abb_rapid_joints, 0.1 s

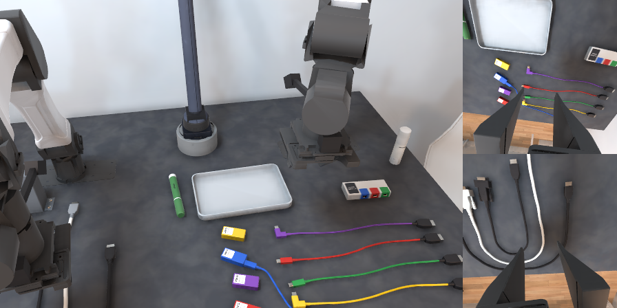R joints 6 25 76 80 90 -2, 394 -269 114, -2 -1 -100, -13 99 0, 58. L joints 26 5 90 82 89 22, 290 169 164, 5 -4 -100, 7 100 -4, 53. Camera 788 -53 615, -76 14 -64, 17 98 0
T_ROB_R: MoveAbsJ [5.6,25.2,75.5,80.4,90.3,-1.8], vmax, fine, tool0;
T_ROB_R: g_MoveTo 58.1;
T_ROB_L: MoveAbsJ [25.7,4.5,89.7,82.1,89.2,21.6], vmax, fine, tool0;
T_ROB_L: g_MoveTo 53.0;

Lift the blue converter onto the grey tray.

T_ROB_R: MoveAbsJ [11.0,21.4,81.2,74.7,88.9,-2.5], vmax, fine, tool0;
T_ROB_R: g_MoveTo 51.1;
T_ROB_L: MoveAbsJ [25.1,3.2,91.4,78.4,86.6,14.4], vmax, fine, tool0;
T_ROB_L: g_MoveTo 45.0;
